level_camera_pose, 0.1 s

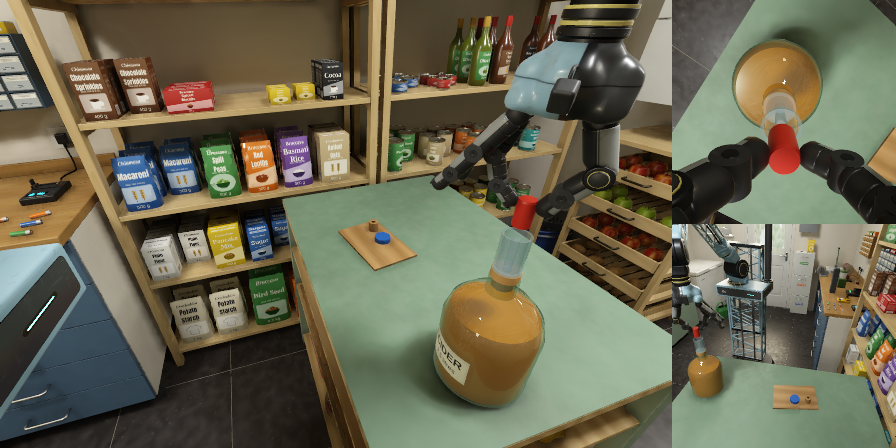R 244 190 370, -3 100 4, -77 -5 64, 19, tips 0 -22 176, 30 109 170, 0 21 178, -30 99 173. Camera 550, -2 52 86, 100 3 0
R561548342497600504423495564019t500500500i500500500m500500500r500500500

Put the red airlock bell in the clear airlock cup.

R561551342497600504423495564005t500505498i500502499m500492497
